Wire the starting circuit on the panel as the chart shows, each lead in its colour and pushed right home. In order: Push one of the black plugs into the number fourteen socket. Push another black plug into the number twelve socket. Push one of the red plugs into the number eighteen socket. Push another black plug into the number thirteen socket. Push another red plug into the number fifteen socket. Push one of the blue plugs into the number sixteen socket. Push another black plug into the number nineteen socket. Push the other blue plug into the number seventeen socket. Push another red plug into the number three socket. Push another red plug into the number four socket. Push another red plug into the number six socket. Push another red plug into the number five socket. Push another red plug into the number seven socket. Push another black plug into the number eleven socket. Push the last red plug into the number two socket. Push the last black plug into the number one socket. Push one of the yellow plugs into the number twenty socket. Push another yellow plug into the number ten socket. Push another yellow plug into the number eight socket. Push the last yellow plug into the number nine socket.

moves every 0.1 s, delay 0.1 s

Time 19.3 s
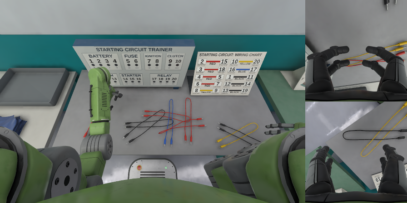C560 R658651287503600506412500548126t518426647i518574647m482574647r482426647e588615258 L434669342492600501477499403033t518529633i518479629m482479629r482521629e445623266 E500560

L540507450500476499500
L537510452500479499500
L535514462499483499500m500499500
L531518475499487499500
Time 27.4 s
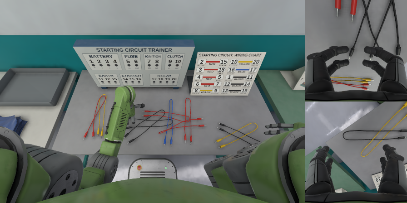C560 R658652287503600506412500548126t518426647i518574647m482574647r482426647e588616258 L461680325494600499517500402032t519524631i518476631m482476631r482524630e449632251 E500560

hold
hold
L500508501500509500500t500496500i500503500m500503500r500497500
L500517502500517500500t500494500i500505500m500505500r500495500
L500522503501521500500i500505500m500505500
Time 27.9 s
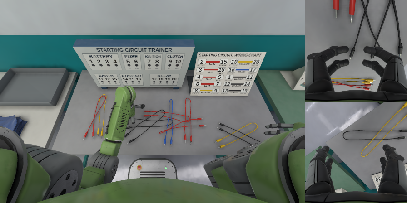C560 R658652287503600506412500548126t518426647i518574647m482574647r482426647e588616259 L461682325493600499510499400029t519522631i518477631m482477631r482523630e449632251 E500560

L500520503501520500500t500499499i500503499m500503499r500497499
L500518501501513500500t500494497i500510495m500510495r500490495
L500514500t500499500i500504500m500504500r500496500
L499511499t500498501i500503501m500503501r500497501
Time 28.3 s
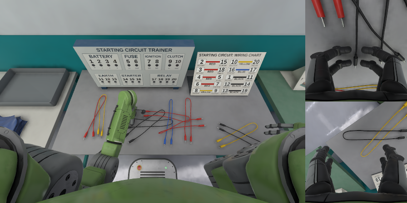C560 R658652287503600506412500548126t518426647i518574647m482574647r482426647e588616258 L461690326493600501487500401016t519516629i518484628m482484628r482516628e449634251 E500560

L499507499500500500500t500499502i500502503m500502503r500498503
L499504499t500497501i500504501m500504501r500497501
Lt500497501m500505500r500496500
Lt500496501i500504501m500505500r500495500
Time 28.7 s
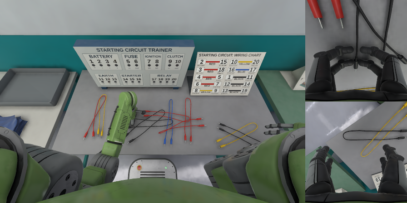C560 R658652288503600506412500548126t518426647i518574647m482574647r482426647e588616259 L461692327493600501487500401011t519514630i518488630m482487631r482513631e449635251 E500560

Li500504501m500500499r500500501
Lt500497501i500504501
L498504498t500497501i500504501m500499500r500501500
Lt500497501i500504501r500500499
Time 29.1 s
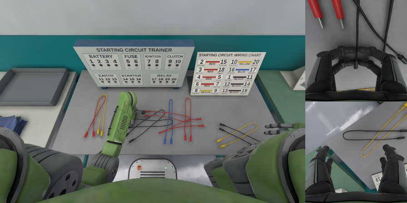C560 R658652288503600506412500548126t518426647i518574647m482574647r482426647e588616259 L461692327493600501487500401003t519510630i518492630m482488630r482513631e449635251 E500560

Lt500497501i500504501
Lt500497501i500504501
Lt500497501i500505501
Lt500495497i500509495m500510494r500490495
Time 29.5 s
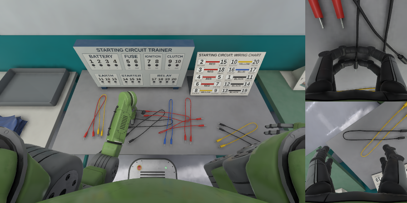C560 R658652288503600506412500548126t518426647i518574647m482574647r482426647e588616259 L461692327494600501487500401000t519509631i518494631m482487631r482513631e449635251 E500560

Lt500488491i500519486m500521486r500480487
Lt500482486i500526477m500527479r500473480
hold
Li500526479m500526480
